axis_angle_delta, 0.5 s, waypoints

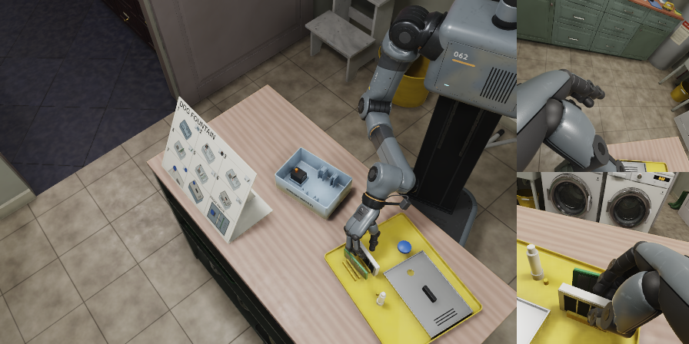R 583 -94 67, 22 37 -90, 85 -52 0, 19, tips 17 29 124, 25 64 125, 6 64 124, -13 40 67. L 414 309 396, 69 -45 -57, -32 -89 32, 96, tips 17 13 122, 29 -106 123, 6 -107 125, -18 -107 121. Camera 1154 7 1285, -45 -35 -82, -51 86 -9

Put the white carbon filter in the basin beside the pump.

right position: 0.1 0.0 -0.1; rotation: -0.22 0.97 0.02 0.4; gripper: 0.0; thumb: 0.0 1.2 -0.2; index: 0.0 -1.0 -0.1; middle: 0.0 -0.6 -0.1; ring: 0.0 0.0 -0.2
left position: 0.0 0.0 0.0; rotation: 0.08 0.02 1.00 0.1
